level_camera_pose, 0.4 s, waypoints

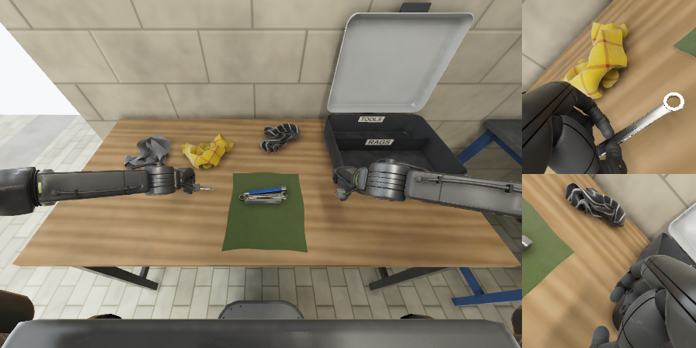R 229 484 318, 0 100 1, -8 -1 100, 18, tips 14 18 90, 14 60 91, 5 37 62, -9 33 56, -18 32 50. L -239 556 374, 0 100 0, 3 0 -100, 1, tips 15 -28 91, 16 -46 91, 6 -38 53, -9 -36 47, -19 -35 43. Base. Head 0 52. Camera 608, 0 79 61, 100 0 0
R557621329500600501492499600018t500500500i500500500m500500500r500500500l500500500 L440639344500600500503500400001t500500500i500500500m500500500r500500500l500500500 B500500500 E500500

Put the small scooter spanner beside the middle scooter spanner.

Ri500499500r500501499l500500499 L481638341500600500503500400000t501494497i501504498m500500501l501500501
